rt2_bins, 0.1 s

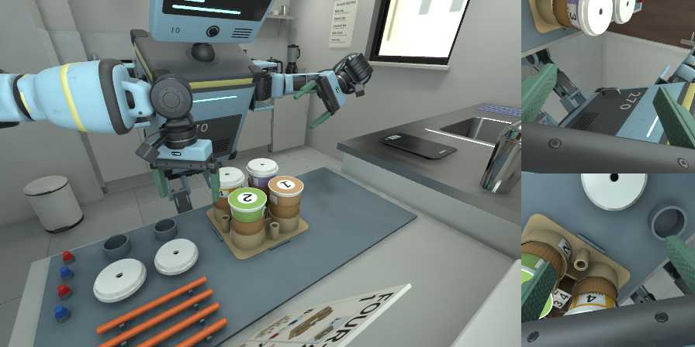R 442 -199 160, 0 1 -100, -68 -73 0, 110. L 381 207 276, -16 -83 -54, -23 -50 84, 97. Base. Camera 883 -322 446, -71 51 -48, 58 82 1

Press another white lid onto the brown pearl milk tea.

0 134 115 120 128 128 128 1 128 128 128 128 128 128 31 128 128 128
